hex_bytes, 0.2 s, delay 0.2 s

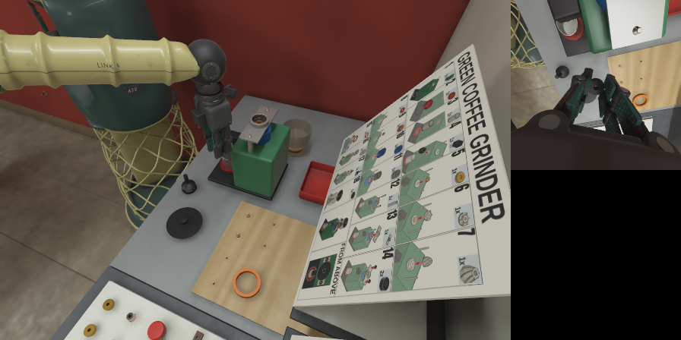R -106 488 521, 0 100 0, 61 0 -79, 22. Camera 1491, -1 75 66, 100 2 0

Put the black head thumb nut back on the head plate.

9BC87E74B807804696E6A
